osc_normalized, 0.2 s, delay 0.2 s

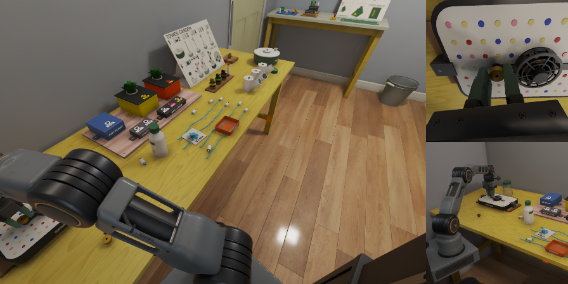R 553 292 69, 0 0 -100, 36 -93 0, 22. Base. Camera -4 106 588, 49 -53 -69, -73 -68 0

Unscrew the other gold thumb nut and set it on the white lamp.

[0.002, 0.002, 0.002, 0.001, -0.005, -0.726, 0.22, 0.000, 0.000, 0.000]
